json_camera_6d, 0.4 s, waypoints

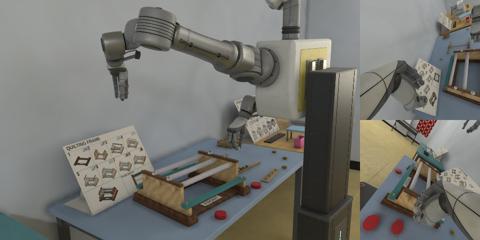R 292 133 1791, 3 97 23, -80 16 -58, 13, tips 16 34 135, 26 64 136, 6 62 135, -11 46 60. L -224 -95 1391, 3 98 22, 9 22 -97, 28, tips 15 -28 134, 25 -73 135, 7 -73 135, -11 -73 131. Base. Camera 739, -3 -97 -22
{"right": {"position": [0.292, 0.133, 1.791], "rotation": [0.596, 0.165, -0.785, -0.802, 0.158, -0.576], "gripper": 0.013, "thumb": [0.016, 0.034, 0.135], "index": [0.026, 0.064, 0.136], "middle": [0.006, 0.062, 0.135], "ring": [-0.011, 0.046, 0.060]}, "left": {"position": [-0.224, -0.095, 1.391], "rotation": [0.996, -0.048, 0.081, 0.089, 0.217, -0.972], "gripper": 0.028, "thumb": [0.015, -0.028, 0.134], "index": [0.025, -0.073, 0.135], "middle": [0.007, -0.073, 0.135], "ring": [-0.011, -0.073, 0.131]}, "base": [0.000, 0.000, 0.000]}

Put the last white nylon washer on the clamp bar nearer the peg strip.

{"right": {"position": [0.221, 0.131, 1.756], "rotation": [0.693, 0.134, -0.708, -0.720, 0.178, -0.671], "gripper": 0.000, "thumb": [0.017, 0.046, 0.132], "index": [0.025, 0.056, 0.133], "middle": [0.006, 0.060, 0.134], "ring": [-0.011, 0.046, 0.060]}, "left": {"position": [-0.225, -0.095, 1.390], "rotation": [0.996, -0.048, 0.081, 0.089, 0.218, -0.972], "gripper": 0.028, "thumb": [0.015, -0.028, 0.135], "index": [0.025, -0.073, 0.135], "middle": [0.007, -0.073, 0.135], "ring": [-0.011, -0.074, 0.131]}, "base": [0.000, 0.000, 0.000]}
